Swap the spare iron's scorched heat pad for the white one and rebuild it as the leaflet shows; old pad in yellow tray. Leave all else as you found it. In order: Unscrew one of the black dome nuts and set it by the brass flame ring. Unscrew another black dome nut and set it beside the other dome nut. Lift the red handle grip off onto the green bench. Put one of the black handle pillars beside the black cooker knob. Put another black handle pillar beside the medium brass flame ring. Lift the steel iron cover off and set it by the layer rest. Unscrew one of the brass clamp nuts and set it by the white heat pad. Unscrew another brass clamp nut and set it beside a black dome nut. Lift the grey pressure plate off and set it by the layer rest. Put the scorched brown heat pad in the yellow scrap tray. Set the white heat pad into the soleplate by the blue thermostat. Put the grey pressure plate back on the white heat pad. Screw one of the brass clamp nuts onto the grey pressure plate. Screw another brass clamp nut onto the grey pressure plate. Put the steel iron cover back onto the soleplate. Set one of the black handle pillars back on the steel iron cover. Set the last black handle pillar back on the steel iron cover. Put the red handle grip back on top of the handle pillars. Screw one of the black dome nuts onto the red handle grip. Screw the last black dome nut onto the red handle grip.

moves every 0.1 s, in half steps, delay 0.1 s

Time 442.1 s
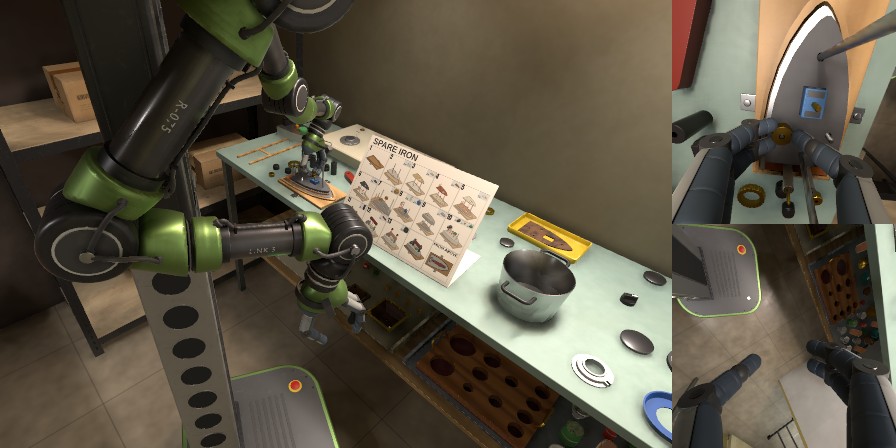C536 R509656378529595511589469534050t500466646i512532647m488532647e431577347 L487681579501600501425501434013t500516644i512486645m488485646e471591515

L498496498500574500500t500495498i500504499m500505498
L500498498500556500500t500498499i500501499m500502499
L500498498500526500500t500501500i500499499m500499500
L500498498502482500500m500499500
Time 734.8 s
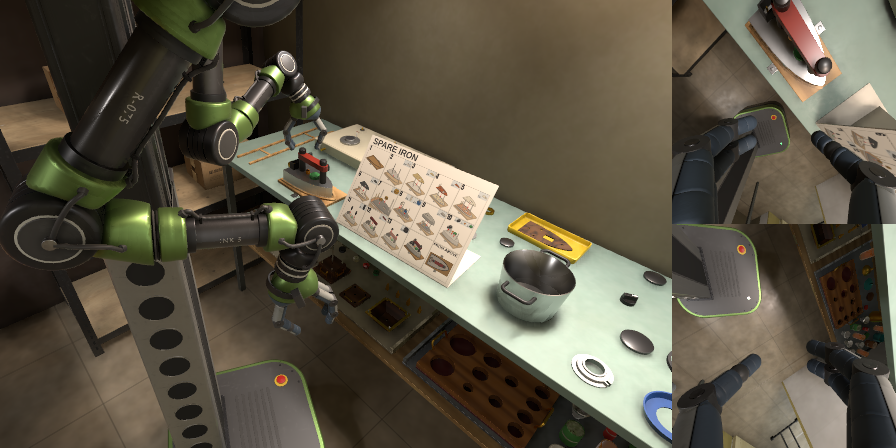C536 R496656383529595511589469534050t500466646i512532647m488532647e418577352 L482635539499600500600501500059t500539645i512463646m488462646e434599461

hold
hold
hold
hold
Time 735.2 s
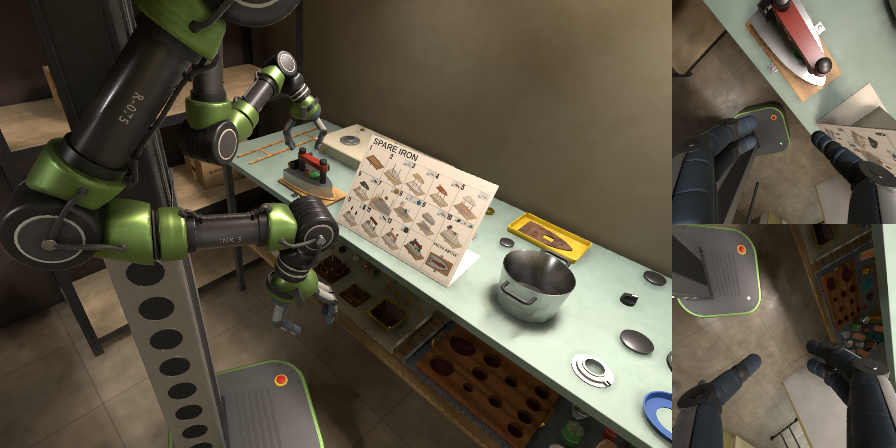C536 R496656383529595511589469534050t500466646i512532647m488532647e418577352 L482635539499600500600501500059t500539645i512463646m488462646e434599461

done
